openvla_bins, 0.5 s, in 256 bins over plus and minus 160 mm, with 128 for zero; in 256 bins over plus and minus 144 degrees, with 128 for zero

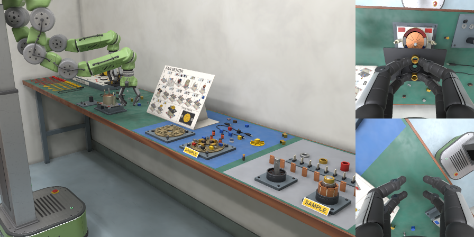R -260 -86 2035, 1 95 30, -100 1 -1, 34, tips 19 -25 147, 18 25 147, -18 25 147, -18 -25 147. L -377 -227 2263, 2 95 32, -63 -23 74, 9, tips 19 13 145, 18 -12 145, -18 -12 145, -18 13 146. Base. Camera 641, -2 -95 -30

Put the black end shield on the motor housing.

128 128 128 128 128 128 69 128 128 128 128 128 128 128 128 128 128 128 128 101 140 109 128 128 128 0 128 128 128 128 128 128 128 128 128 128 128 128 128 128 128
